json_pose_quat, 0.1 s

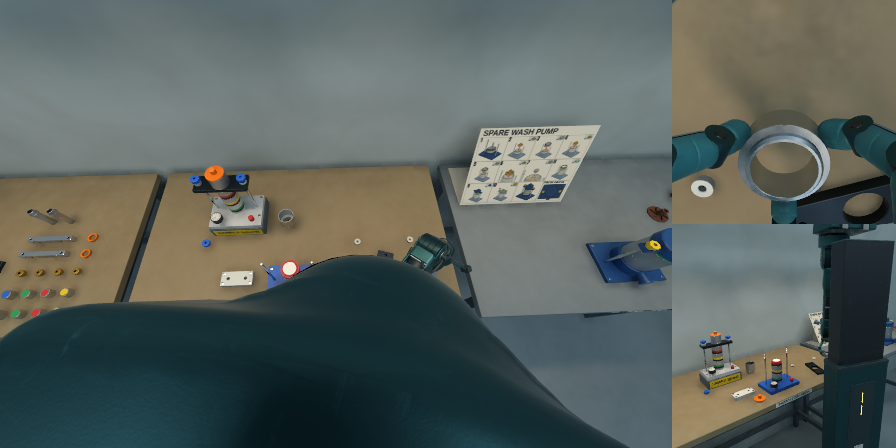R 425 -195 67, 0 0 -100, -68 73 0, 51, tips 0 -34 152, 29 17 152, -29 17 152. Base. Camera 91 17 892, 43 13 -89, 29 -96 0
{"arm": {"position": [0.425, -0.195, 0.067], "rotation": [0.002, -0.367, 0.930, -0.001], "gripper": 0.051, "thumb": [0.000, -0.034, 0.152], "index": [0.029, 0.017, 0.152], "middle": [-0.029, 0.017, 0.152]}, "base": [0.000, 0.000, 0.000]}

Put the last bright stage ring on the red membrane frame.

{"arm": {"position": [0.415, -0.152, 0.099], "rotation": [0.002, -0.405, 0.914, -0.002], "gripper": 0.036, "thumb": [0.000, -0.022, 0.148], "index": [0.015, 0.009, 0.147], "middle": [-0.016, 0.009, 0.147]}}
